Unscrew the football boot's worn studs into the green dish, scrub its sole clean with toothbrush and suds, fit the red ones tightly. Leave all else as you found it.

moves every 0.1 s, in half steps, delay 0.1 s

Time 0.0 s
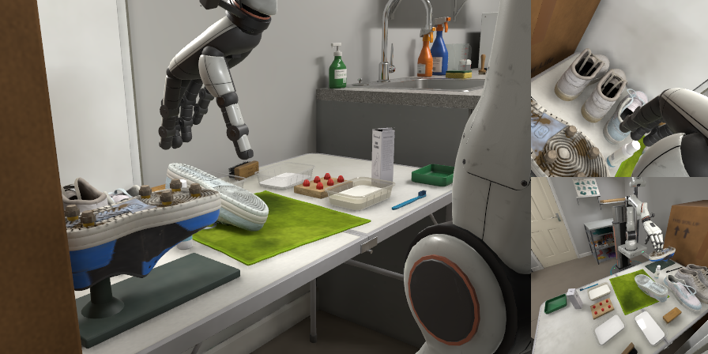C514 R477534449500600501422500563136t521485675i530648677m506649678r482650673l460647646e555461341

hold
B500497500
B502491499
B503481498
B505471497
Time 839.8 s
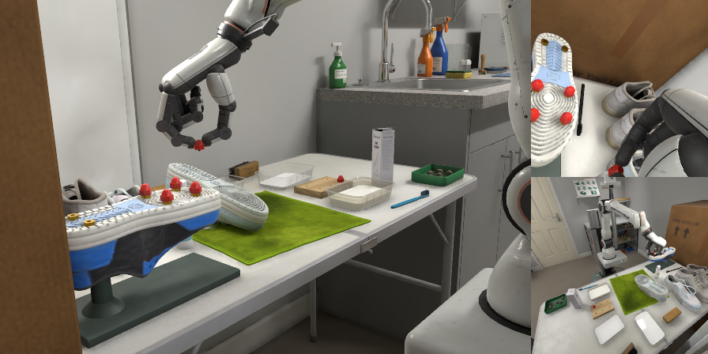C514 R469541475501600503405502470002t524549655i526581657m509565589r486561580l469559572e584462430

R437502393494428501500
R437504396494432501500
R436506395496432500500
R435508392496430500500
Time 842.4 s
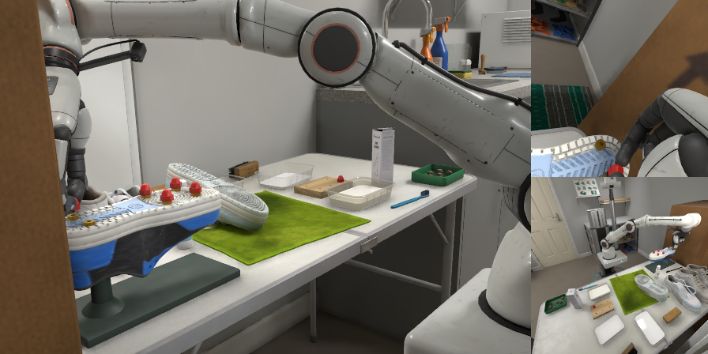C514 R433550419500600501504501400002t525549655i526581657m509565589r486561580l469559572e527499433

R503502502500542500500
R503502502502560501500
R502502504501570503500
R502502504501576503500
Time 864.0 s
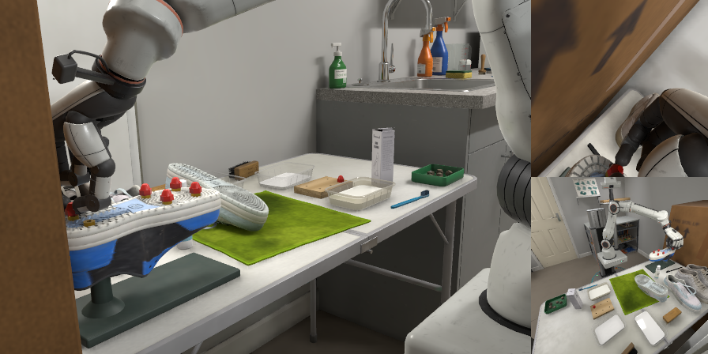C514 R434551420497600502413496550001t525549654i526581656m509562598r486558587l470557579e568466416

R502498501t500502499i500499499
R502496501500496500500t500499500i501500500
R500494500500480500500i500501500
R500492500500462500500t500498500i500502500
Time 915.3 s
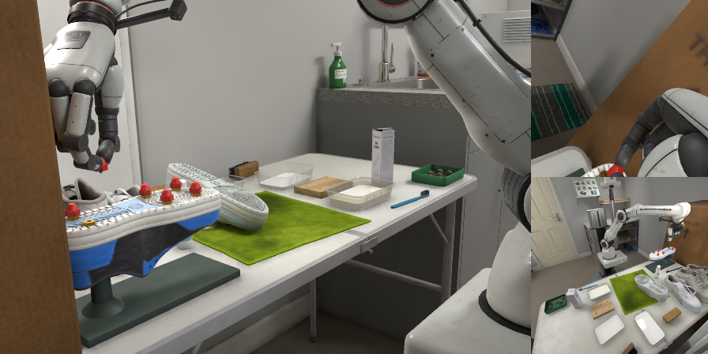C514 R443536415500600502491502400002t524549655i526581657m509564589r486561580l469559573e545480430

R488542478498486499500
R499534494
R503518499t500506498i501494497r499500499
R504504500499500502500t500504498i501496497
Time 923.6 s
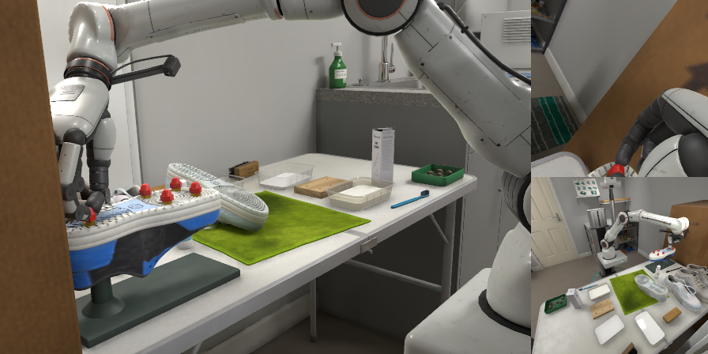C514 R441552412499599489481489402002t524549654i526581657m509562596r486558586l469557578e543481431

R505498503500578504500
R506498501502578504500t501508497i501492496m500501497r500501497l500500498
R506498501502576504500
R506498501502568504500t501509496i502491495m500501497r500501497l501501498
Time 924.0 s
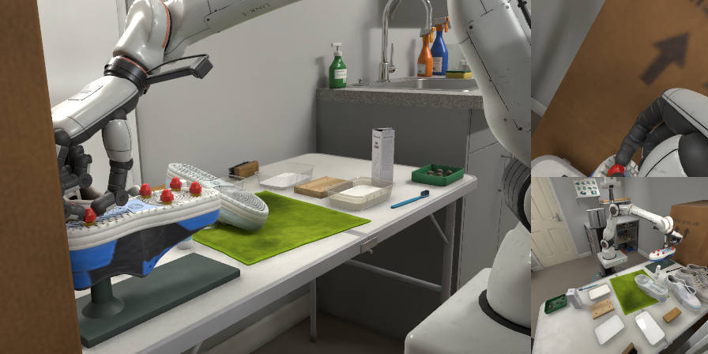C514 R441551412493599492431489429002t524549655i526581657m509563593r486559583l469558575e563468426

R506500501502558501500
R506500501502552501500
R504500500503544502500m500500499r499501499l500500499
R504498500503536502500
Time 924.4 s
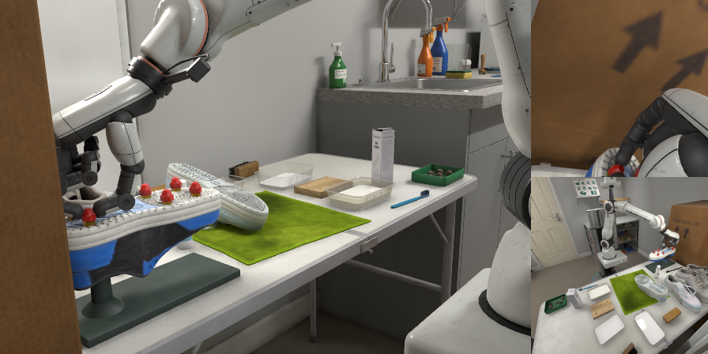C514 R441551413490599496406489467002t524549654i526582657m509564590r486560580l469559573e576463421

R504498500502532501500
R504500500502530501500
R504500500502530501500
R506500499502528501500
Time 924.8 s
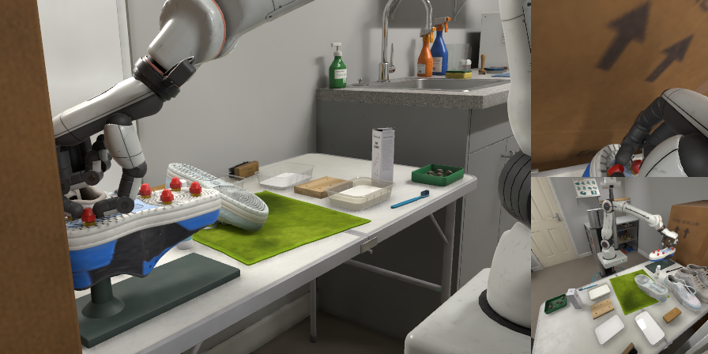C514 R441551413488599499401488492002t524549654i526582657m509564589r485561580l469559573e580462419

R506500499502530501500
R504500500500532500500
R504500500501532498500
R503498499503530499500
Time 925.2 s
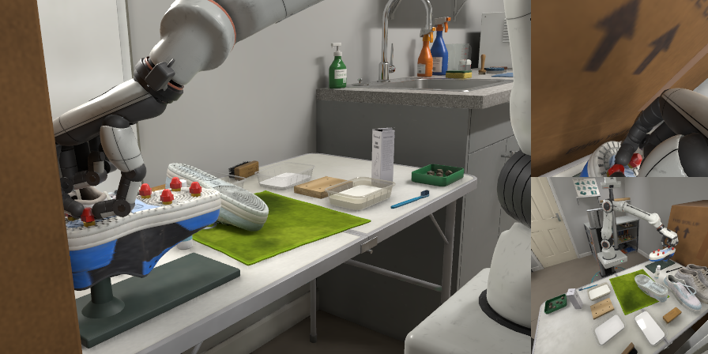C514 R441551413488599502402488518002t524550654i526582657m509564589r485561580l469559573e581462418

R503498499502520501500
hold
hold
hold
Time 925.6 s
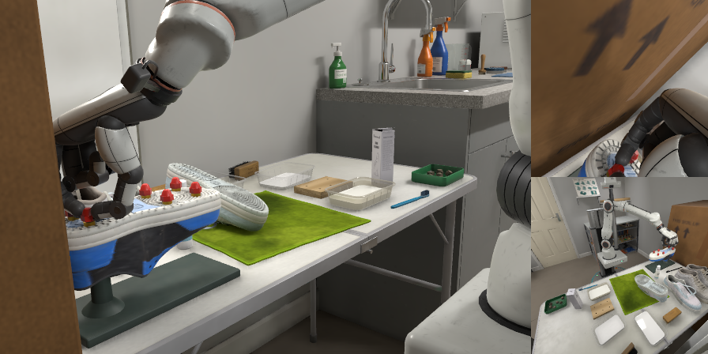C514 R442551413488599504405487529002t524550654i526582657m509564589r485561580l469559573e581462417

Rt501504499i501495498
R502496501500498500500t499500500i500499500
R502494501500486500500t500499500i500501500
R502494501500474500500t500498500i500502500
R502492501500468500500t500497500i499503500
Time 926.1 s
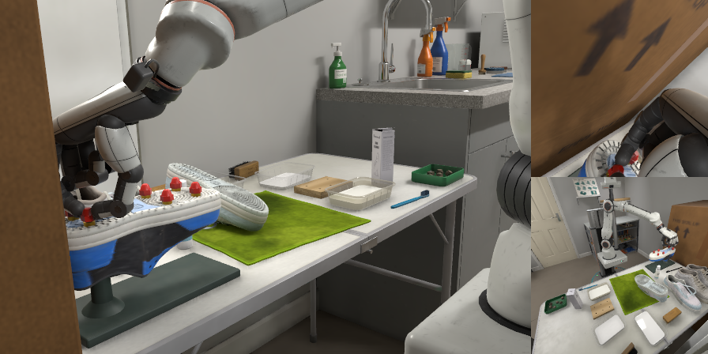C514 R441551413488599504404488525002t524549654i526582657m509564589r485561580l469559573e581462417

R502492501500468500500t500496500i499505500m500500502r500499501l500499501
R502492501499470502500i499505499m500499508r500499502l501497504
R501494503497470501500i500503499m500497510r500497509l502497505
R499494502497470501500m500499510r500500507l501498507
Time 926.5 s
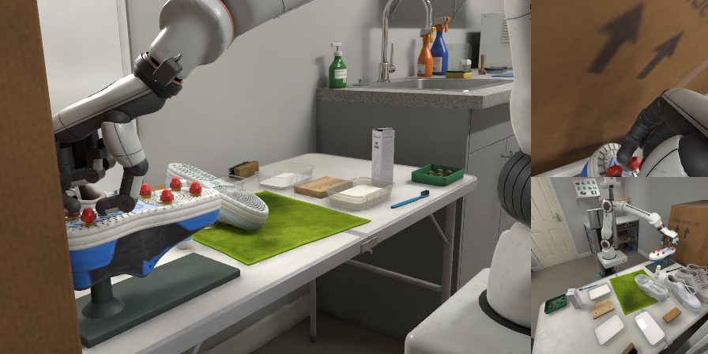C514 R442550413488599502401488502008t524545654i525587657m509563593r485560581l468558574e582462419

R500498500498470499500m500500507r500499504l501499505
R502498501500468500500t500501500m500501505r500500503l501499504
R502498501497464501500r500500503l501500503
R499498502497458501500r500500503
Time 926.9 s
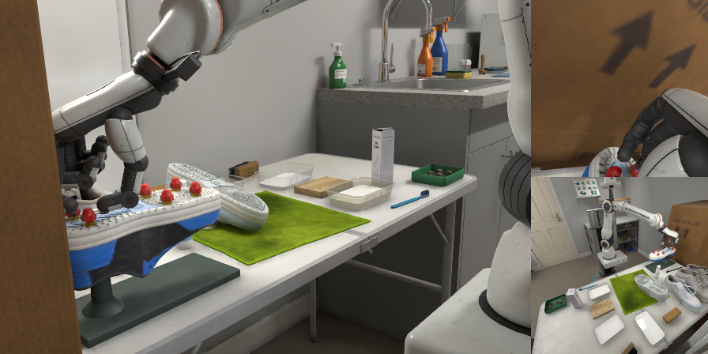C514 R441550413488599499404488475009t524545654i525588656m509562604r486558590l470555582e578463421

R497498501497454501500r500500503l500500502
R500498500498446499500
R500498500498438499500r500499502
R500498500498430499500
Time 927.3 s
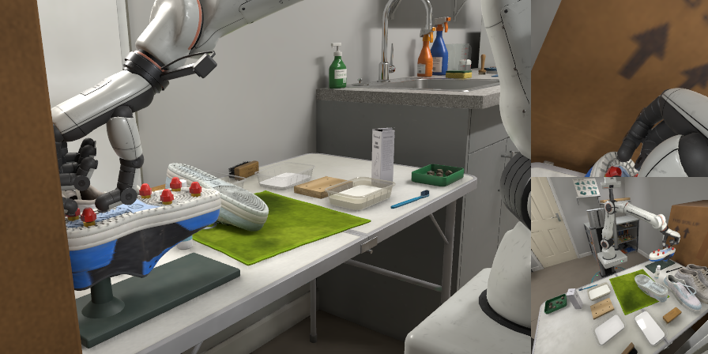C514 R441550412489599495417489446008t524545654i525588656m509562605r486558593l469555584e572465423

R500500500497424498500l501501500
R500500500498420496500
R500502500498422496500
R501506498498426496500
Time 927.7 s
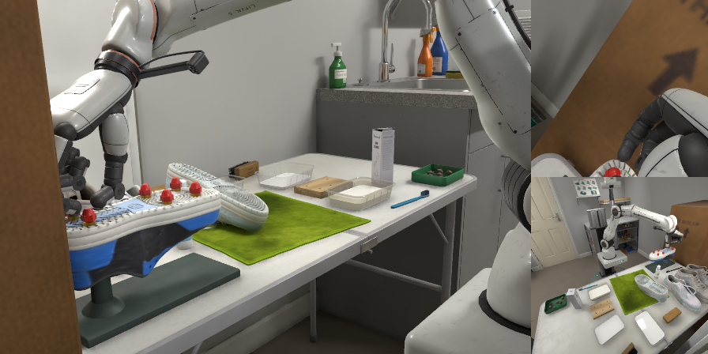C514 R441549412493599491458489410008t524545654i525588656m509562605r486557594l470556584e554473429

R503510499499432494500
R503508499500438496500
R503506499500448496500
R504504498500470496500
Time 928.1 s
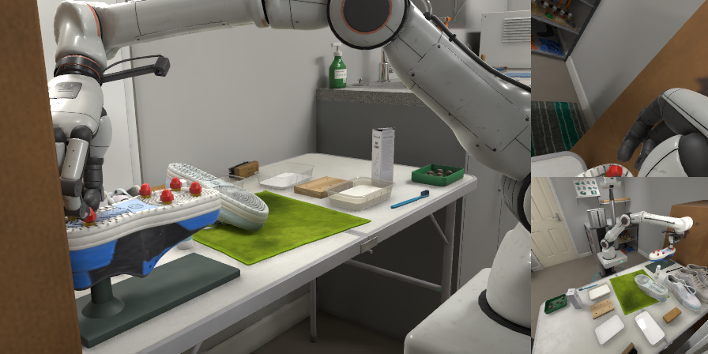C514 R441551411499599489514489402008t524545654i525588656m509562605r486557594l470556584e531493432

R504502498500490496500
hold
hold
hold
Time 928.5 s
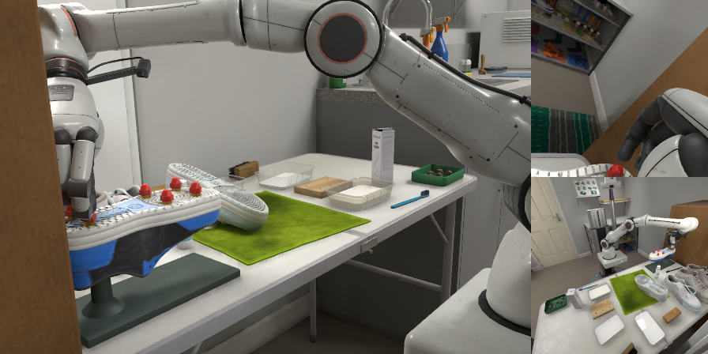C514 R441551411502599489522488403008t524545654i525588656m509562605r486557594l470556584e529497432

hold
hold
R503500502
hold
hold
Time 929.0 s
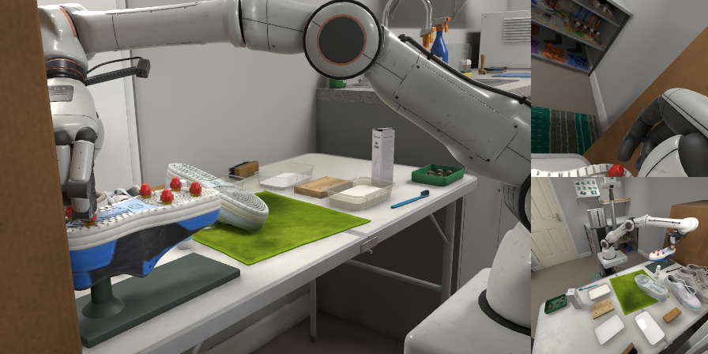C514 R441552411503599489522488403008t524545654i525588656m509562605r486557594l470556584e528497432

hold
Rt500505500i500495500
hold
Ri500495500
Rt500498500i500495500
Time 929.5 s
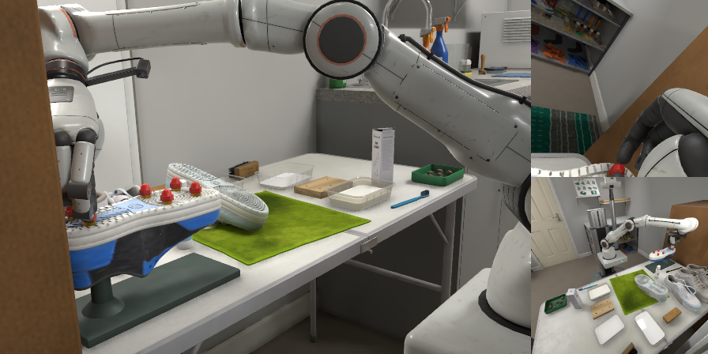C514 R441552411503599489522488403003t524549655i525584657m509562605r486557594l470556584e528497432

Ri500495500
Rt500500499i500499499
Rt501504499i501498498m500500498r500500498l500500498
Rt501504499m500500496r500500496l500500497
R503498502500508500500t501504499i501497499m500500495r500500496l501500496
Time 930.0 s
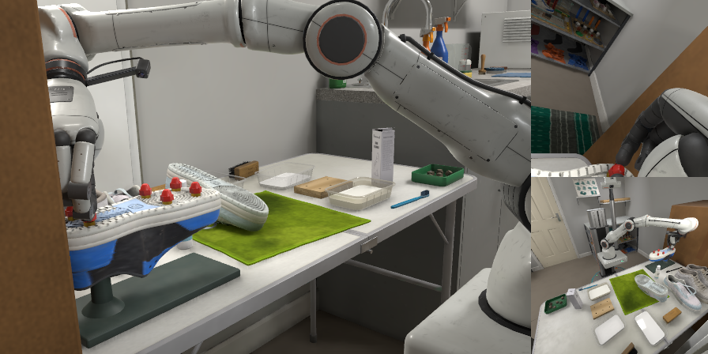C514 R441552411503599489522488403002t524548654i526582656m509562604r486557593l470556584e528497432

R504498500500528500500i500496499r500501496l501501497
R503498502500548500500m500500497r500501497
R503498502501560503500t501504499m500500497r500501497l500501498
R505498503501568503500t501505498i501495497m500500497r500501497l500501498
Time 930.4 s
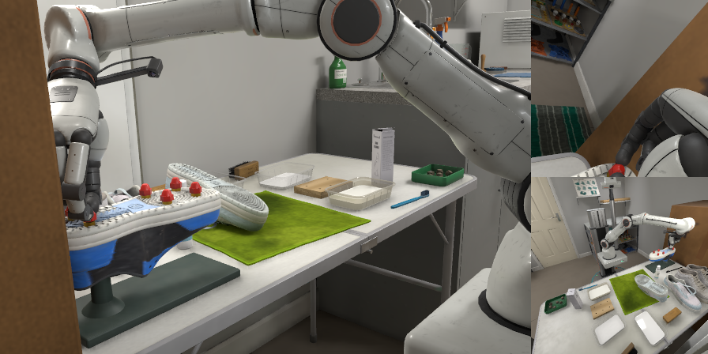C514 R441552411502599489503489401002t524549654i526582657m509562599r486558588l470557580e535489432

R505498503501576503500
R505498503501578503500t501506498i501494497m500500497r500501497l500500498
R506498501501580506500
R506498501501578506500t501507497i501492497m500501497r500501497l500501497
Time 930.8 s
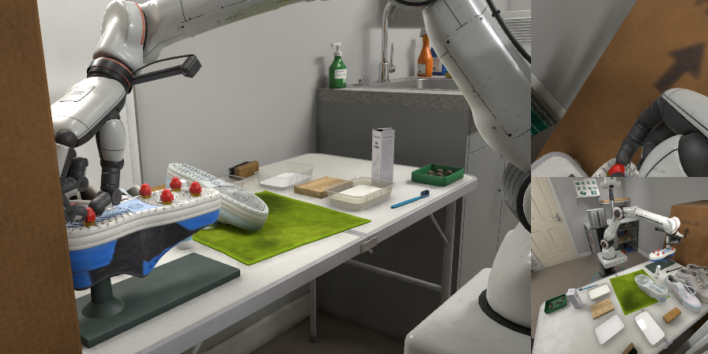C514 R441552412495599490445489417001t524549654i526582656m510562595r486559584l469558577e560470427

R506498501502572504500
R506498501502566504500t501508497i502491496m500501497r499501497l501501498
R506498501501558503500
R506500501502548501500m500500497r499502498l500501498
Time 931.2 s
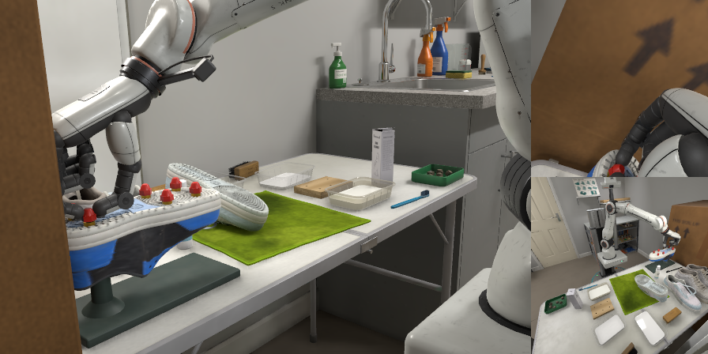C514 R441552413490599495411488456002t524550654i526582657m510564591r486560581l469559574e575464422

R506500501503540502500
R506500499503536502500
R506500499502534501500
R504500500500530500500
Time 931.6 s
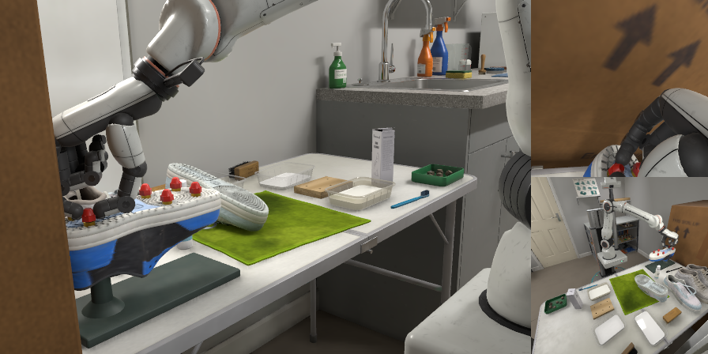C514 R441551413488599498402488482001t524550654i526582657m510563589r485561580l468560572e579462420

R504500500500528500500
R504500500502530501500
R506500499502530501500
R506500499503530499500
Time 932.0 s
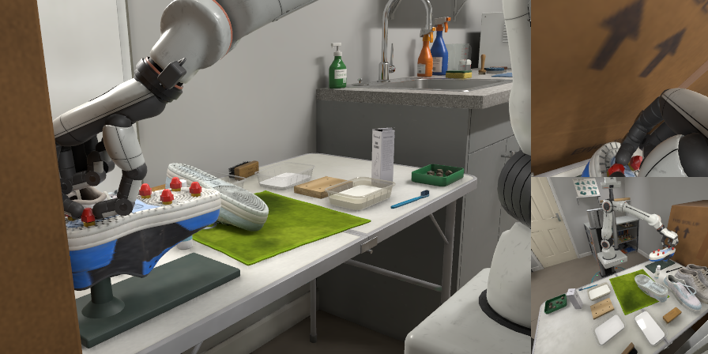C514 R441551413488599500401488504001t524550654i526582657m510563589r485561580l468560572e581462419

R504500500501532498500
R504500500502528501500
R504498500502516501500
hold
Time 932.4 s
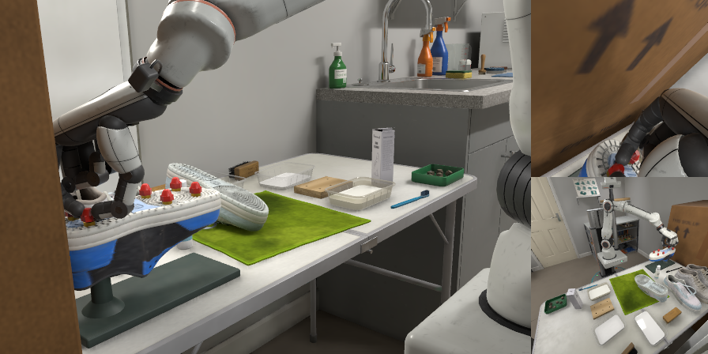C514 R442551413488599504405487527001t524550654i526582657m510563589r485561580l468560572e581462417

hold
Rt501506497i501492496r500500499
R502496501500498500500t500503499i500497498
R502496501500486500500t500499500i500501500r500500501
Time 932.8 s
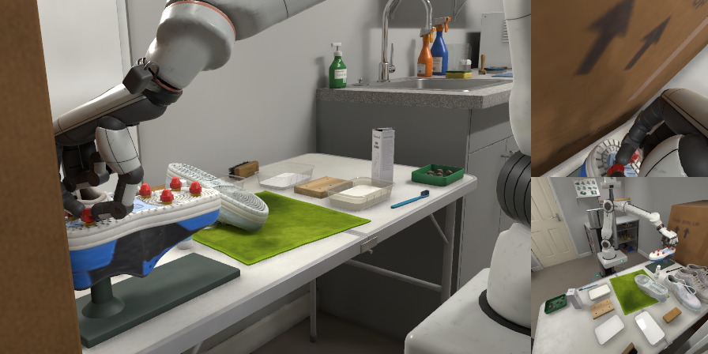C514 R442551413488599504405487528001t524550654i526582657m510563589r485561580l468560572e581462417

R502494501500474500500t500499500r500500501
R502492501500468500500t500498500i500502500
R502490501498468499500t500497500i500503500
R502490501497470501500t500496500i499505500m500500502r500500501l500499501
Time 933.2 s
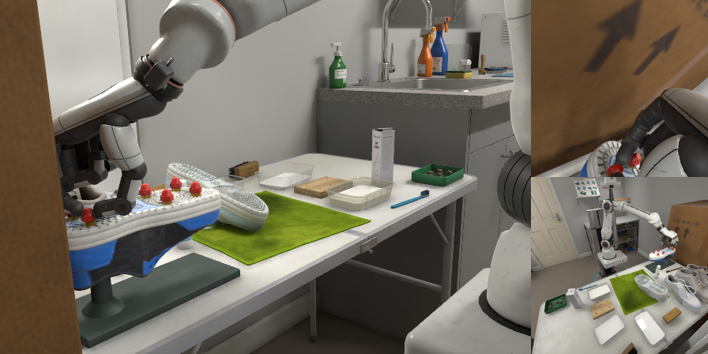C514 R442551413488599503401488509004t524549654i526584657m510563589r486561580l468560572e582462418

R501492503499472502500m500499508r500500504l501498505
R501496503499470502500m500498510r500497508l501498504
R500498500498468499500m499499510r500499506l501498507
R500498500498468499500m499500507r500496506l500500505
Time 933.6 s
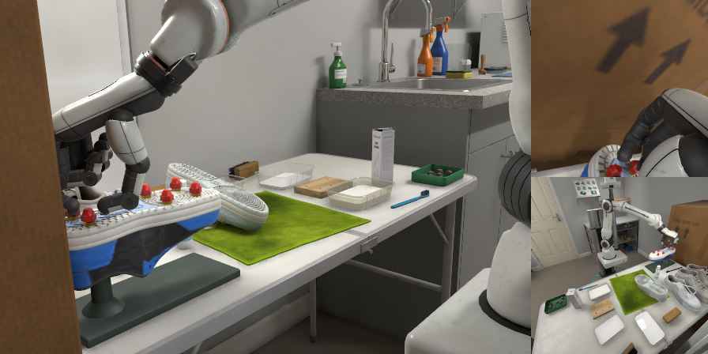C514 R442550413488599500402488484009t524545654i525588657m509561600r486559588l469557578e580462420

R500498500497466501500m500500503r500498505l500501504
R500500500497460501500i500499499m500500503r500499504l501500502
R499498502497454501500r500500503l501499502
R500498500498446499500
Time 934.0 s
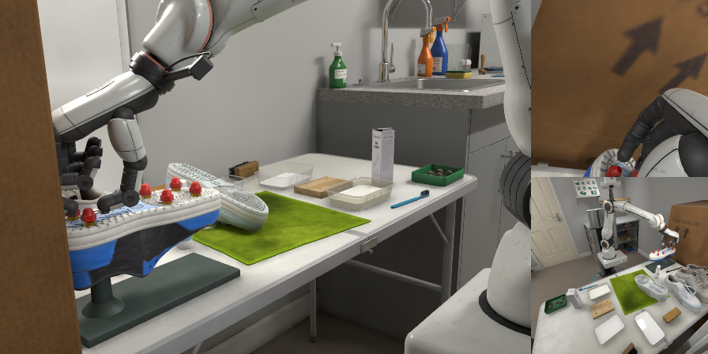C514 R441550412489599497409488460009t524545654i525588657m509561604r486557593l469557582e577463421

R500496500498438499500r500500501l500499501
R500498500497430498500l501499501
R500500500497424498500l501499501
R500500500497422498500
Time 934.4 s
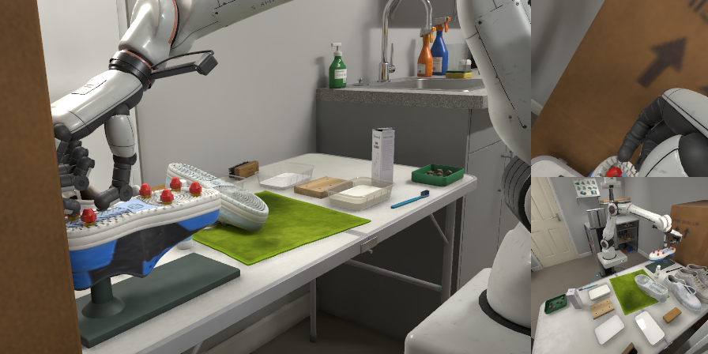C514 R441550412492599492439489422009t524545654i525588656m509561605r486557594l470556584e564468426

R500500500498422496500
R500506500498426496500
R501510498500430496500
R504508498500438496500
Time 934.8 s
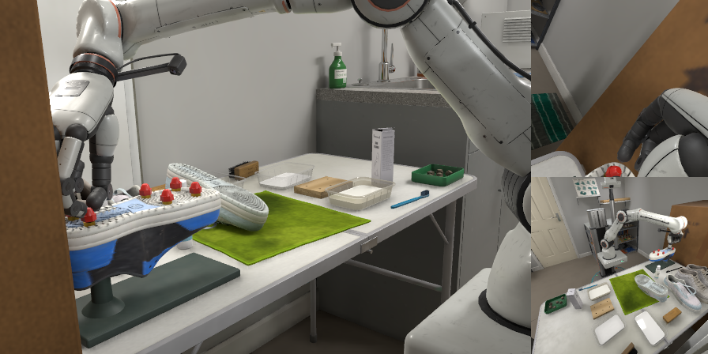C514 R441551412497599489491488401009t524545654i525588656m509561605r486557594l470555584e544481431

R502506497500448496500
R503504499500470496500
R504502498
hold
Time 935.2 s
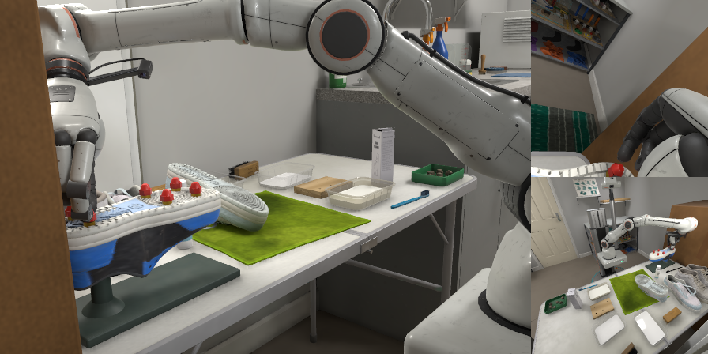C514 R441552411501599489522489403009t524545654i525588656m509561605r486557594l470555584e529496432

hold
Rt500502500i500498500
Rt500505500i500495500
hold
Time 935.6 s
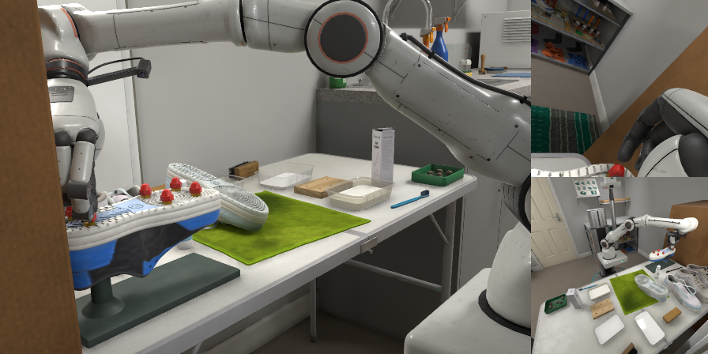C514 R441552411502599489522489403007t524546655i525587657m509561605r486557594l470555584e529496431

Rt500504500i501495500
Rt500498500i501495500
Ri500495500
Rt500500499i500499499
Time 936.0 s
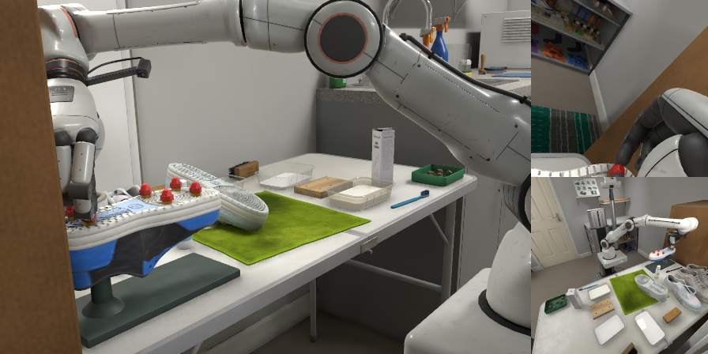C514 R441552411503599489522489403003t524547655i526581657m509561605r486557594l470555584e529496431

Rt500505499i500497498m500500499r500501498l500500499
R502498501500502500500m500500496r500500496l500501497
R503498502500518500500r500500496l501500496
R503498502500538500500i501496498m500500496r500500496l501501497
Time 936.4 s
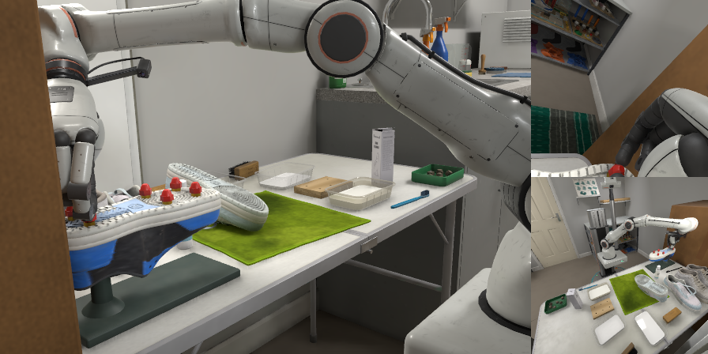C514 R441552411503599489520489403001t524549655i526581656m509561602r486557591l470556582e529496431

R503498502499554502500t501504498i501495498m500500496r500501497l500501497
R503498502501562503500t501505498m500500496r500501497l500501497
R505498503501570503500i501494498m500501496r500501497l500501497
R505498503501578503500t501506498i501494497m500501497r500501497
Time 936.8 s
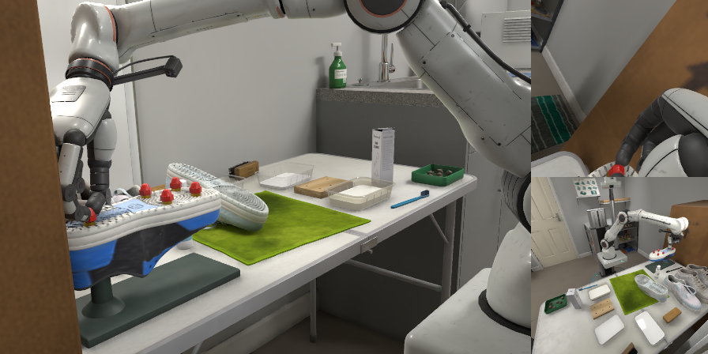C514 R441552411499599489479489403001t524549655i526581657m509562597r486558587l470557578e542482431

R505498503501580503500t501507497i501493496m500501497r500501497l500501498
R506498501502580504500
R506498501502576504500t501508497i501492496m500501497r499501497l500501498
R506498501501570506500
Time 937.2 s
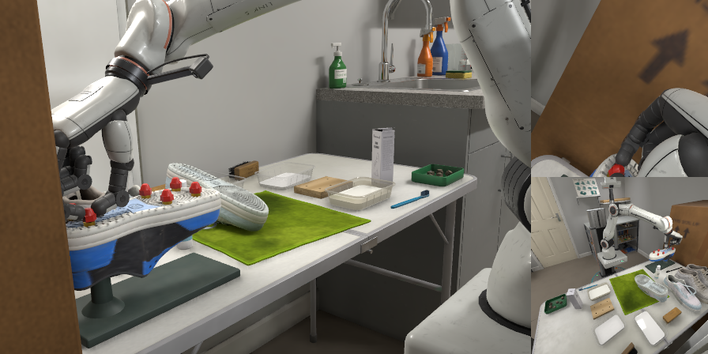C514 R441552412493599492428489431002t524549654i526581657m509563593r486559584l469558576e562469426

R506498501502560504500i502491496m500501497r500501497l501501498
R506500501503552502500
R506500501502544501500t501508496m500500498r500502498l500500498
R507500500502538501500
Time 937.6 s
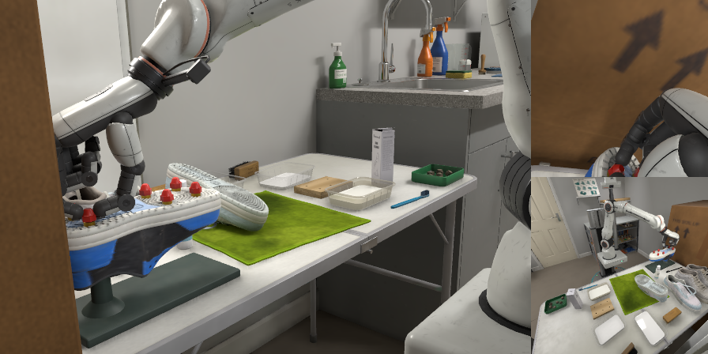C514 R441551413489599496406489468002t524550655i526582657m509564590r486560581l469559573e575463422

R506500499502534501500
R506500499502532501500
R506500499502530501500
R506500499502528501500
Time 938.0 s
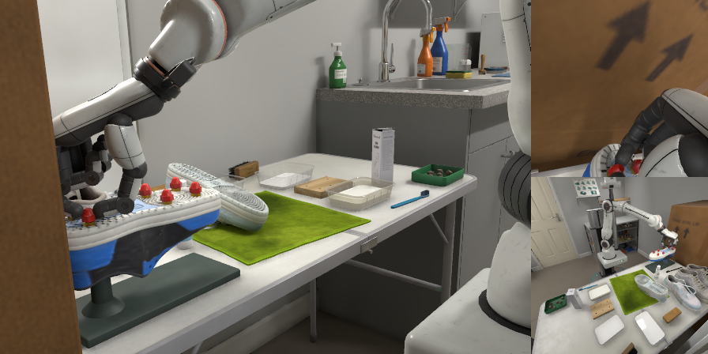C514 R441551413488599499401488493002t524550654i526582657m509564589r486561580l469559572e580462420

R506500499502528501500
R506500499503530499500
R506500499501532498500
R504500500500530500500
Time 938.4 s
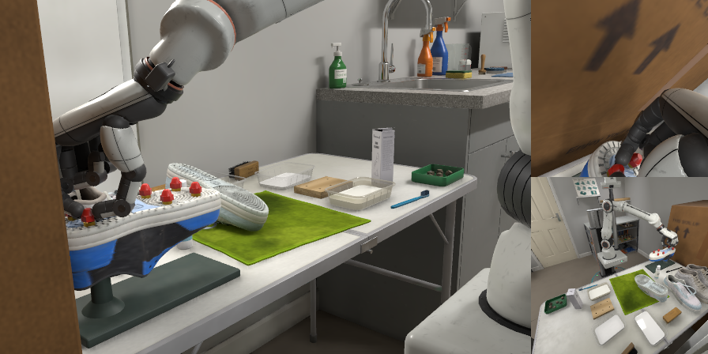C514 R441551413488599502402488518002t524550654i526582657m509564589r486561580l469559572e581462418

R504500500502520501500
hold
hold
R503498499t501506498i501492496
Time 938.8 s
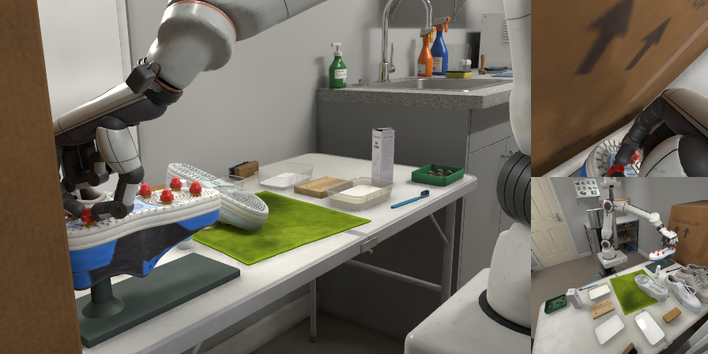C514 R442551413488599503404487526002t524550654i526582657m509564589r486561580l469559572e581462417

R503498499501498498500t500503499i500497498
R504496500500488500500t500499500i500501500
R504494500500476500500
R502492501500470500500t500497500i500502500
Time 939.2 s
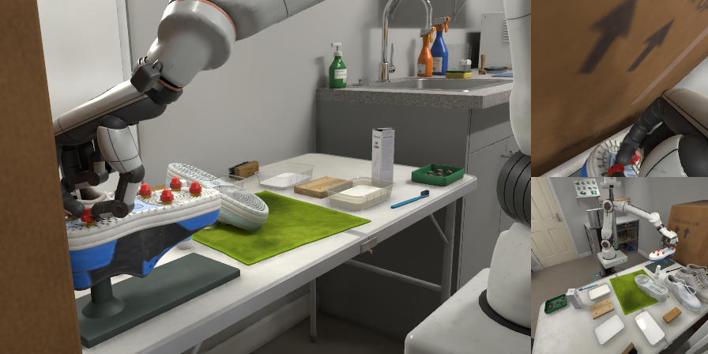C514 R442551412488599503402488517003t524549654i526583658m509564589r486561580l469559572e582462418

R499492502500468500500t500497500i500502500
R501492503499470502500t500495500i500505500m500500501r500500501l500500501
R501492503497470501500t500498500i499504499m500499507r500498506l500499502
R502496501498470499500m500497510r500498505l501497507
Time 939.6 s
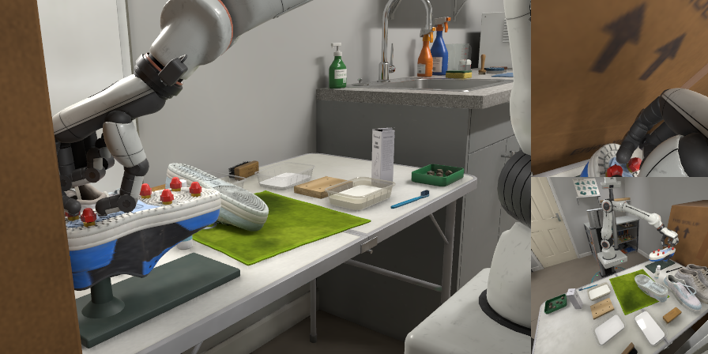C514 R442550413488599501401488498009t524545654i526587657m509564590r486561581l468559573e582462419

R500498500498470499500m500498511r500498509l501498504
R499498502497468501500m500500508r500498507l501498507
R499498502497464501500m500500503r500499507l501499506
R500498500499458502500m499501503r500500503l501499505
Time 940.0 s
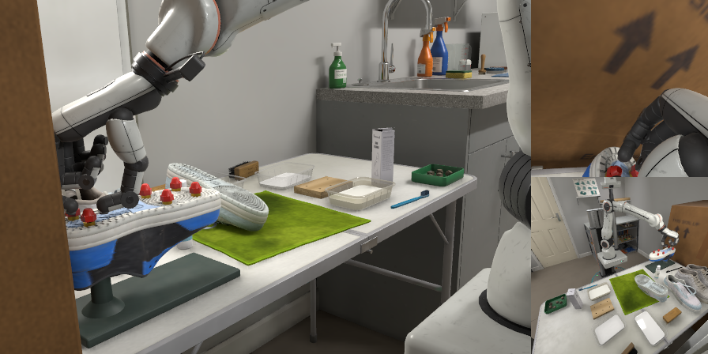C514 R441550413489599498404488474008t524545654i525589657m509561603r486557591l469556581e579462420

R500496500499454502500r500500502
R500498500498446499500
R500498500497438498500i500499500m500500501l500500501
R500500500497430498500
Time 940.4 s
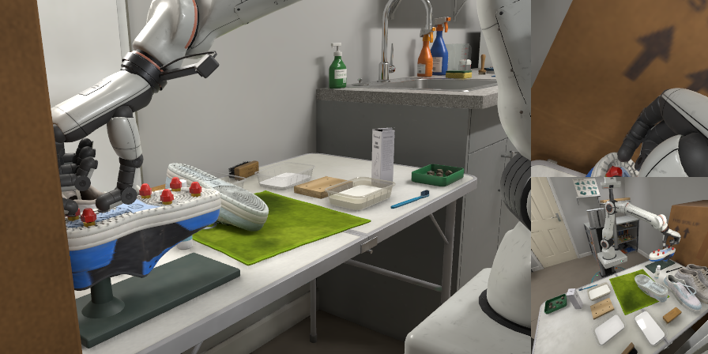C514 R441550412490599494425489435009t524545654i525589657m509562605r486557594l470555584e568466425

R500500500497424498500
R500500500498422499500
R500500500499424497500
R501504498499428494500
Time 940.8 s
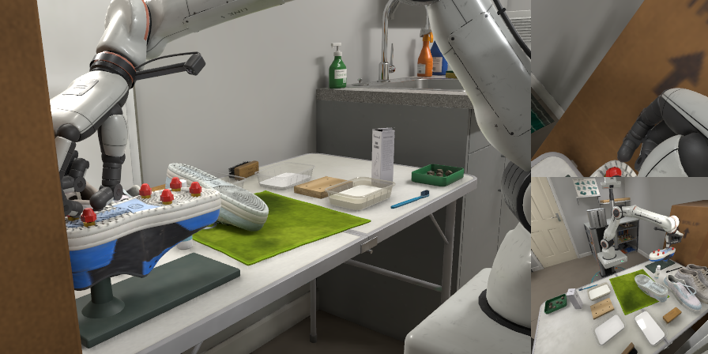C514 R441550412494599490465489407008t524545654i525589657m509561605r486557594l469555585e554473429

R501510498499430494500
R503510499499438494500
R503506499500448496500
R504502498500470496500
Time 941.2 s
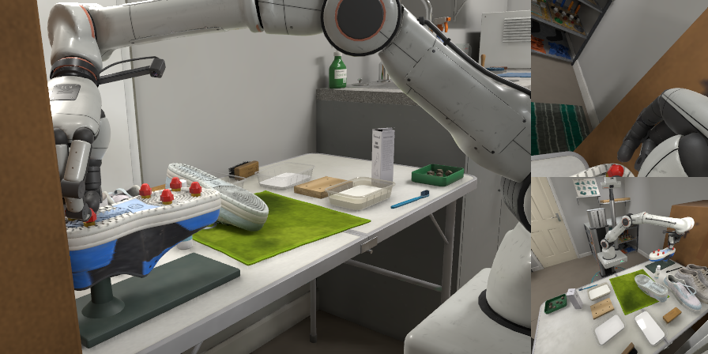C514 R441551411500599489514489402008t524545654i525589657m509561605r486557594l469555585e535489432

R504500498500490496500
hold
hold
Rt500502501i500498500
